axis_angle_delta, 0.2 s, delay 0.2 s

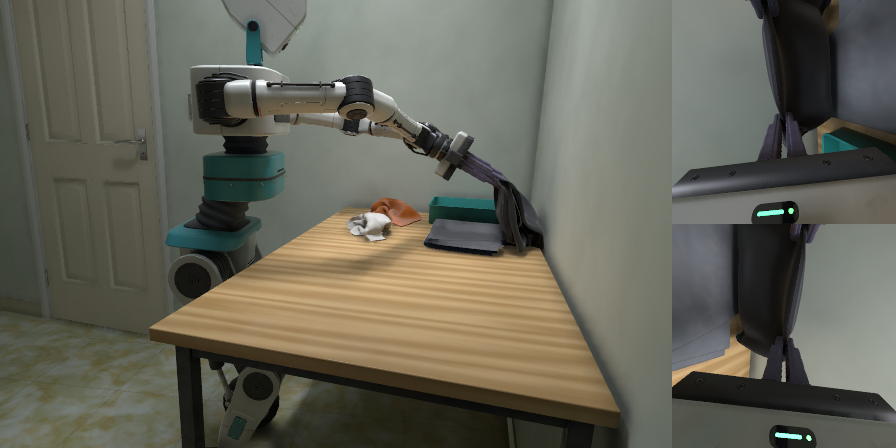R 746 11 970, 87 -18 -47, 46 -9 88, 6. L 780 176 970, 87 -18 -46, -45 9 -89, 8. Base. Camera 411 -1249 1120, -9 97 -22, 100 9 2

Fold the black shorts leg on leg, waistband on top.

right position: -0.1 0.0 0.9; rotation: 0.47 0.64 -0.61 0.5; gripper: 0.5
left position: 0.0 0.0 0.9; rotation: 0.63 0.78 -0.03 0.7; gripper: 0.5
base: 0.0 0.0 0.0
